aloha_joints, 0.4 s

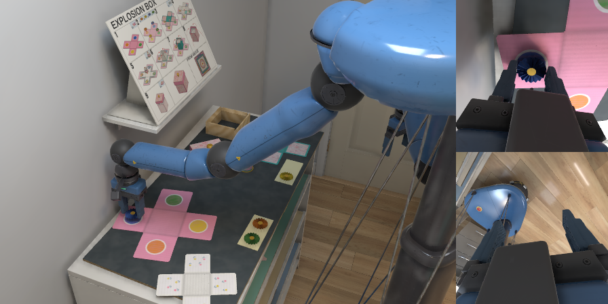R joints 36 -13 126 0 -112 -36, 290 -369 966, 0 0 -100, 0 -100 0, 94. L joints 35 37 48 0 -86 -89, 541 534 911, -1 0 -100, -82 -58 1, 47. Torso joints 800. Base. Camera -498 863 1881, 68 -45 -58, -54 -84 1
[0.603, 0.647, 0.844, -0.004, -1.497, -1.557, 0.50, 0.633, -0.234, 2.196, 0.000, -1.962, -0.633, 1.00, 0.800, 0.000, 0.000, 0.000]

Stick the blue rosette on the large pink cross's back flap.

[0.608, 0.648, 0.826, 0.003, -1.474, -1.563, 0.48, 0.632, -0.234, 2.196, 0.000, -1.962, -0.632, 1.00, 0.800, 0.000, 0.000, 0.000]
